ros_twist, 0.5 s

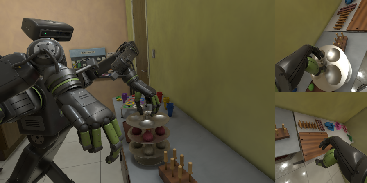R 421 -363 271, 0 1 -100, 94 -34 0, 43, tips 15 17 125, 24 76 125, 6 76 125, -10 40 66, -22 39 59. L 452 0 212, 2 -1 -100, -99 14 -2, 32, tips 15 -24 124, 24 -70 125, 6 -70 126, -10 -42 63, -22 -39 58. Base. Camera 582 -655 479, -24 94 -25, 97 23 -7

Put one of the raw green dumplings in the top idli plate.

right_twist: {linear: {x: 0.000, y: 0.001, z: 0.000}, angular: {x: 0.00, y: 0.00, z: 0.00}}
right_gripper: {position: 0.044}
right_thumb: {thumb_x: 0.000, thumb_y: 0.000, thumb_z: 0.000}
right_index: {index_x: 0.000, index_y: 0.000, index_z: 0.000}
right_middle: {middle_x: 0.000, middle_y: 0.000, middle_z: 0.000}
right_ring: {ring_x: 0.000, ring_y: 0.000, ring_z: 0.000}
right_little: {little_x: 0.000, little_y: 0.000, little_z: 0.000}
left_twist: {linear: {x: -0.032, y: 0.149, z: 0.060}, angular: {x: -0.16, y: 0.08, z: -0.33}}
left_gripper: {position: 0.050}
left_thumb: {thumb_x: 0.000, thumb_y: 0.018, thumb_z: 0.000}
left_index: {index_x: 0.000, index_y: -0.018, index_z: 0.000}
left_middle: {middle_x: 0.000, middle_y: -0.018, middle_z: 0.000}
left_ring: {ring_x: 0.000, ring_y: 0.002, ring_z: 0.004}
left_little: {little_x: 0.000, little_y: 0.001, little_z: 0.002}
cmd_vel: {linear: {x: 0.000, y: 0.000}, angular: {z: 0.000}}
